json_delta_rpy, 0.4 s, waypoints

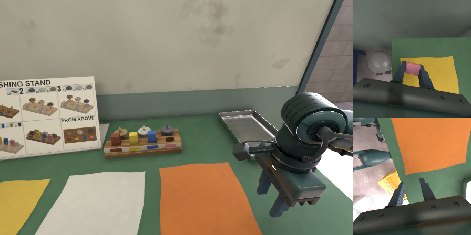R 302 -228 133, 0 -1 -100, 100 0 0, 40. L 292 591 130, 11 49 -87, 97 -24 -1, 32. Base. Head -6 31. Camera 119 -9 466, 85 -9 -52, -10 -99 0

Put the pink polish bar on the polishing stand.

{"right": {"position": {"x": 0.0, "y": -0.1, "z": 0.0}, "grip": 0.37}, "left": {"position": {"x": 61.5, "y": -139.7, "z": 2.4}, "rotation": {"roll": -0.2, "pitch": 0.2, "yaw": -19.1}, "grip": 0.23}, "head": {"pan": 0.0, "tilt": 0.1}}
